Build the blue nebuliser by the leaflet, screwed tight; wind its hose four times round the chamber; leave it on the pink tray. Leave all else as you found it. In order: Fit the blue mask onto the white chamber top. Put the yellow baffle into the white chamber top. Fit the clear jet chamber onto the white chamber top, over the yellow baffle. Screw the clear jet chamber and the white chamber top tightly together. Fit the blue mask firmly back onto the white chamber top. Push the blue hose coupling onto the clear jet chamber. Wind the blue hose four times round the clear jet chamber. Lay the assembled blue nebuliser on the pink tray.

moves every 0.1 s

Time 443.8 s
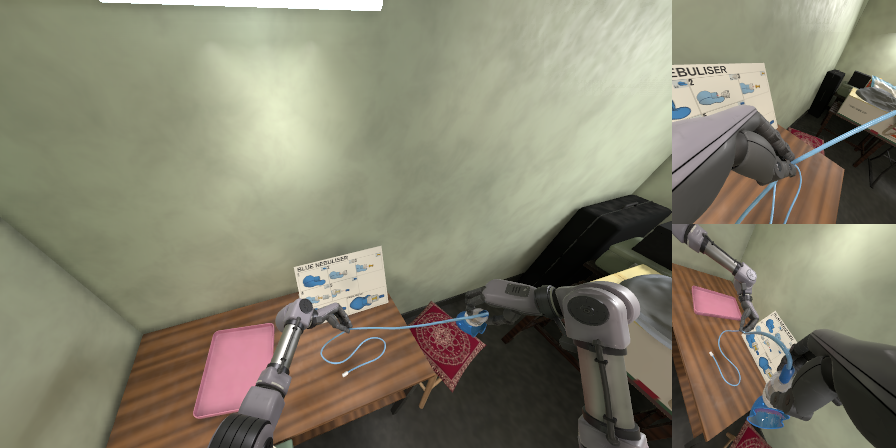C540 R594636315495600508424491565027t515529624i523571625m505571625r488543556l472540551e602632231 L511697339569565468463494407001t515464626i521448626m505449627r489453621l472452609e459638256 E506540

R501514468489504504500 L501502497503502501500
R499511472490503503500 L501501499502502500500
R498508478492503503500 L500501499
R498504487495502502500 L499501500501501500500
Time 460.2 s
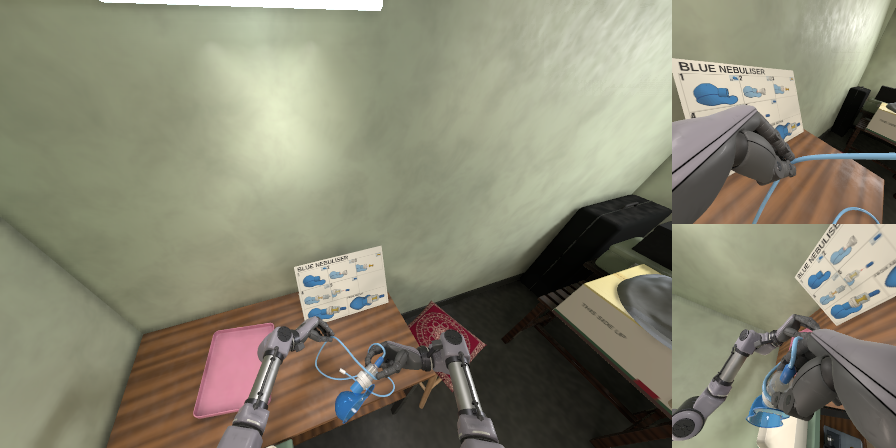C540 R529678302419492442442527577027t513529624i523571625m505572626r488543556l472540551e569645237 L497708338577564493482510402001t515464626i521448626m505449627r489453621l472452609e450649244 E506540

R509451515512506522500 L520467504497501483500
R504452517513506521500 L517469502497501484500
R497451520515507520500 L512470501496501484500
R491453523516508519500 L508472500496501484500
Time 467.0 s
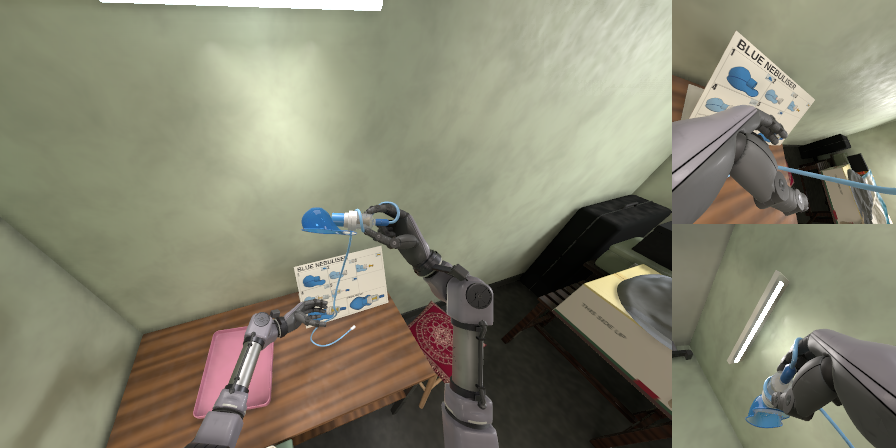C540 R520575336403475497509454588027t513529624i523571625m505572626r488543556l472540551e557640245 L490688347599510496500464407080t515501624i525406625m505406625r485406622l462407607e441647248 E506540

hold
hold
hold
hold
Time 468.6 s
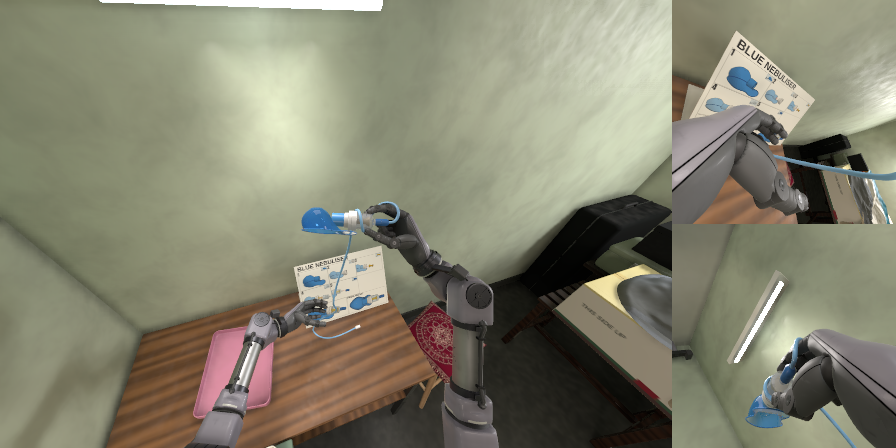C540 R520575336403475497509454588027t513529624i523571625m505572626r488543556l472540551e557640245 L490688347599510496500464407080t515501624i525406625m505406625r485406622l462407607e441647248 E506540

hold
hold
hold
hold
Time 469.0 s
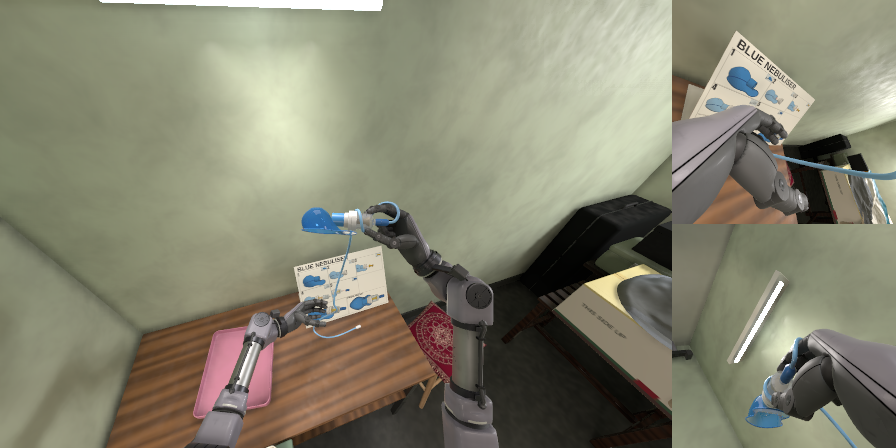C540 R520575336403475497509454588027t513529624i523571625m505572626r488543556l472540551e557640245 L490688347599510496500464407080t515501624i525406625m505406625r485406622l462407607e441647248 E506540

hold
L501498500506497500500t500496500i500503500m500503500r500503500l500502501
L502497499513495499500t500493500i499507500m500506500r501506500l501505502
R500500500 L503497498516495499500t500490500i499510500m500509500r501509500l502508502
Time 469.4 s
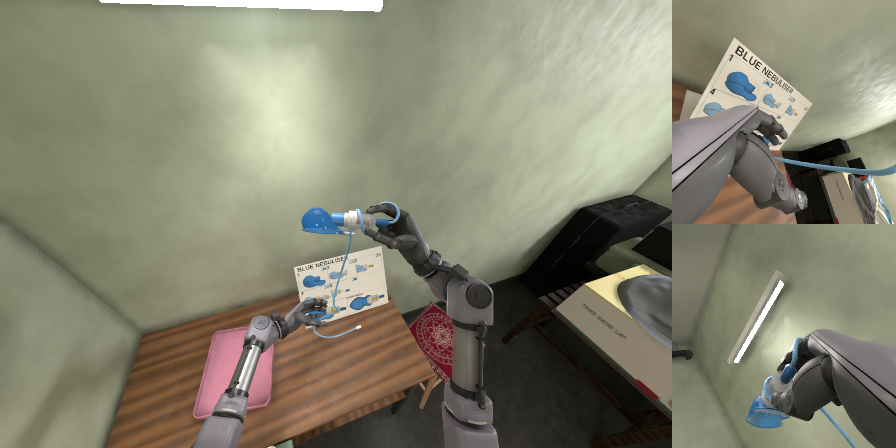C540 R520575336403475497509454588027t513529624i523571625m505572626r488543556l472540551e557640245 L490687347600510500503472404073t515497624i524410625m505409625r485409622l463409608e441648246 E506540

L503497500516495499500t500489500i499511500m500510500r501510500l502510501
L504496501516495499500t500488500i499511500m500511500r501510500l502510500
L505498500514495498500t500488500i499510500m500511500r501511500l502509500
L508499500511496499500i500505500m500505500r500505500l501504500
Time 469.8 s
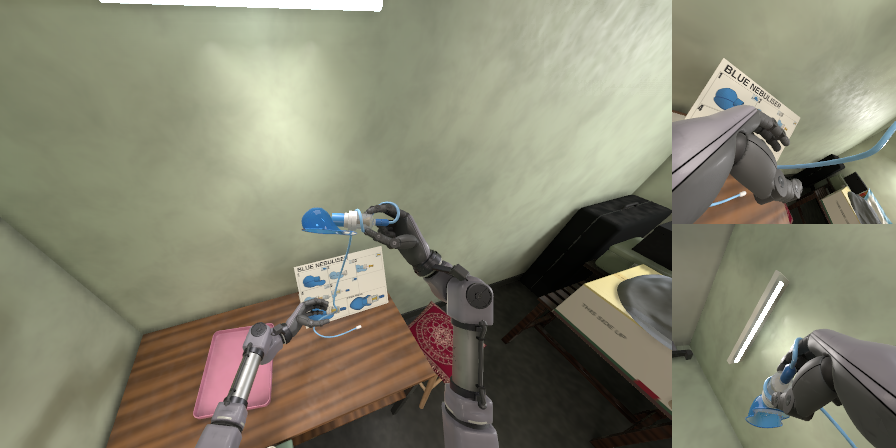C540 R520575336403475497509454588027t513529624i523571625m505572626r488543556l472540551e557640245 L492686347599507509509493401046t515483624i523423625m505422625r486422622l465422609e441650244 E506540

L511499501508498499500t500498500i500504500m500504500r500505500l501504500
L514499502t500502500i500500501m500501500r500503500l501503500
L514500502t501498500i500503500r500503500
L510500501501500500500t501500500i500501500m500501500r500501500l500501500
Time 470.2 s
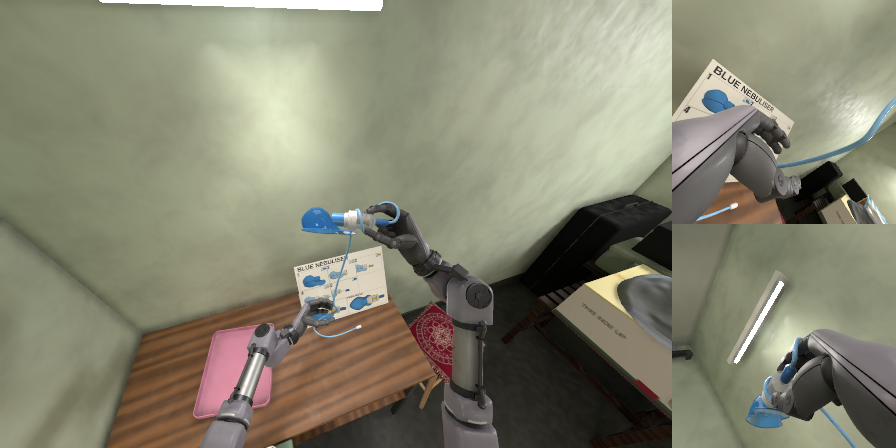C540 R520575336403474497509454588027t513529624i523571625m505572626r488543556l472540551e557640245 L497685348599506511511500401041t515481624i523426626m505425625r487427622l466426610e444649246 E506540

Lt500499500i500502499m500500501r500501500
Lt500495499i500504499m500502500
Lt500499500i500501500m500501500
Lt500497500i500501500
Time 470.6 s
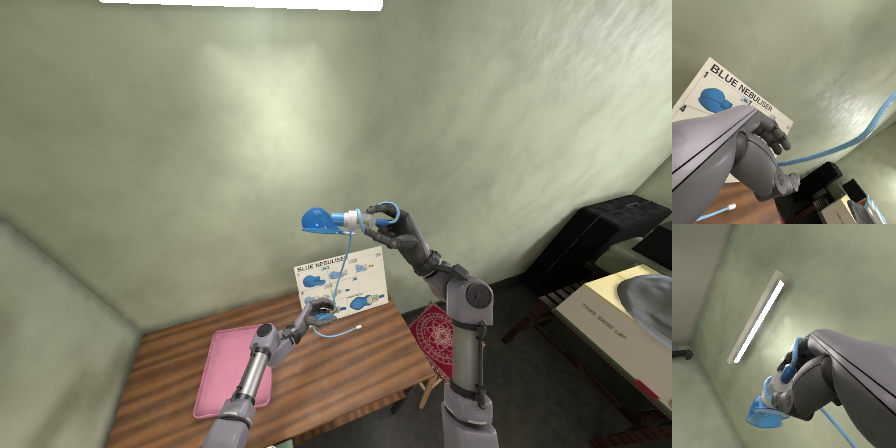C540 R520575336403475497509454588027t513529624i523571625m505572626r488543556l472540551e557640245 L498685348599506511511501401035t515478624i523429625m505427625r487427622l466426610e444648246 E506540

Lt500501501i500498501m500501500
hold
hold
L501500501504500500500t500498500i500503500m500501500r500502500l500501500
L502501501509500501500i500503499r500503500l501503500
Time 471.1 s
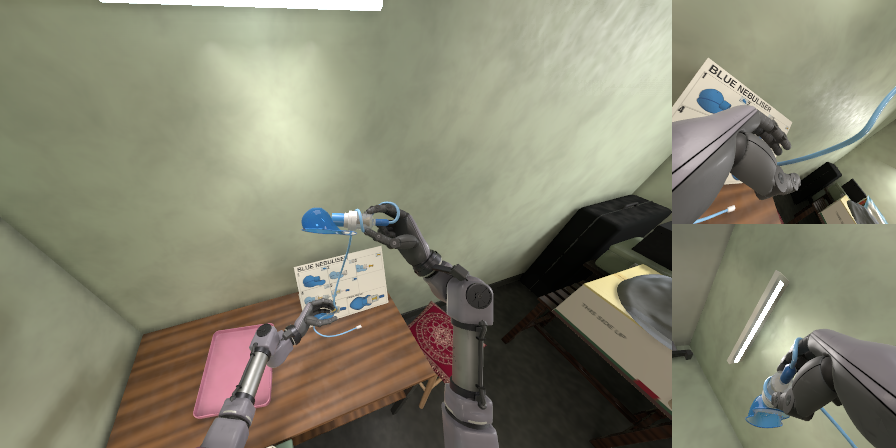C540 R520575336403475497509454588027t513529624i523571625m505572626r488543556l472540551e557640245 L498686348599505511511505401034t515477625i523429626m505428625r487429622l466427610e444648247 E506540

L503500502512501502500t500493499i500505499m500502500
L503500502512501502500t500499500i500501500m500503500
Lt500495499i500502500m500501500
L500499500503500500500t500502500i500499500m500501500
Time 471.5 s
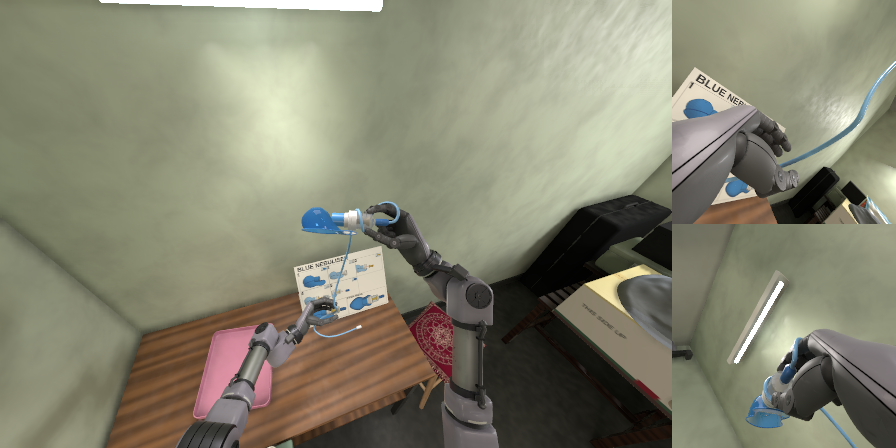C540 R520575336403474497509454588027t513529624i523571625m505572626r488543556l472540551e557640245 L499685349599506512510518402027t515473624i522432625m505430625r487430622l467429610e443642255 E506540

Li500499500
Lt500500501i500501500m500502500r500502500l500502500
Lt500496500i500504500m500505500r500505500l501505500
hold
